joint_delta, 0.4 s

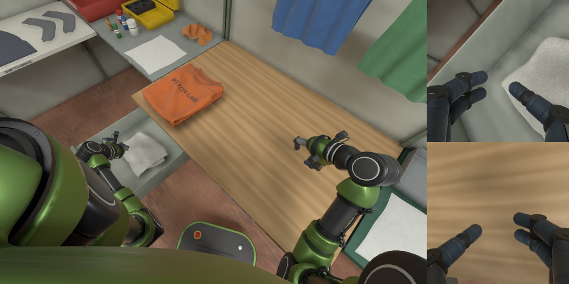R joints 13 -4 144 45 -97 130, 449 -204 981, 35 7 -93, -51 -82 -26, 39, tips 0 -28 145, 12 27 146, -12 28 147. L joints 58 -3 100 33 -86 23, 410 590 760, 55 53 -65, 22 -84 -50, 26, tips 0 22 145, 12 -21 147, -12 -21 147. Torso joints 568. Base. Head 15 60. Camera 96 18 1557, 48 13 -87, 26 -97 0

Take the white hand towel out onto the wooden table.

R500500500500500500501t500500500i500500500m500500500 L502540455560487677502t500501500i500500500m500499500 E500500
